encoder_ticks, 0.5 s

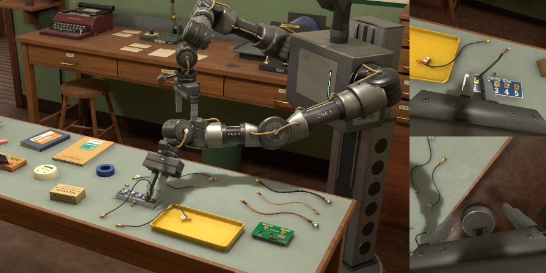R joints 116 11 -110 81 -80 27 158, 577 -124 151, 0 0 -100, 0 -100 0, 110. L joints 65 -11 -36 34 36 -72 29, 819 161 38, 57 38 -73, 57 -82 1, 15. Torso joints 613. Camera 1331 1506 849, -42 -82 -40, -90 45 2
3363,2173,801,2966,1137,2355,3842,110,2793,1926,1644,2432,2461,1226,2374,15,613

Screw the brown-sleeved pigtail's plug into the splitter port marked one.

3362,2175,800,2967,1137,2355,3842,110,2691,1984,1758,2666,2351,1224,2195,0,613
